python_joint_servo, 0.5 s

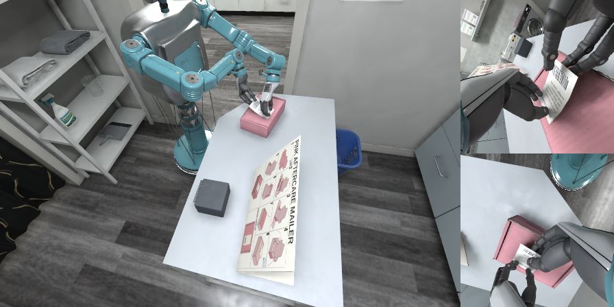R joints 81 5 -90 93 43 -99 -79, 524 -20 119, 90 -27 -34, -34 6 -94, 15, tips 15 32 124, 21 62 125, 4 62 125. L joints 70 1 -48 49 69 -68 -63, 612 -25 93, 24 -2 -97, 0 100 -1, 26, tips 15 -26 125, 21 -67 125, 4 -67 125. Torso joints 332. Base. Camera 906 -770 833, -36 47 -81, 85 52 -8
right.servo_j([1.421, 0.081, -1.577, 1.617, 0.756, -1.724, -1.378])
right.gripper.move(0.015)
right.move_thumb(0.015, 0.032, 0.124)
right.move_index(0.021, 0.062, 0.125)
right.move_middle(0.004, 0.062, 0.125)
left.servo_j([1.230, 0.011, -0.839, 0.854, 1.199, -1.195, -1.106])
left.gripper.move(0.026)
left.move_thumb(0.015, -0.026, 0.125)
left.move_index(0.021, -0.067, 0.125)
left.move_middle(0.004, -0.067, 0.125)
torso.move(0.332)
base.move(0.000, 0.000, 0.000)

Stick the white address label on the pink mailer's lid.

right.servo_j([1.422, 0.078, -1.575, 1.617, 0.758, -1.726, -1.378])
right.move_thumb(0.015, 0.033, 0.124)
right.move_middle(0.005, 0.062, 0.125)
left.servo_j([1.217, 0.004, -0.838, 0.832, 1.197, -1.173, -1.130])
left.move_thumb(0.015, -0.025, 0.125)
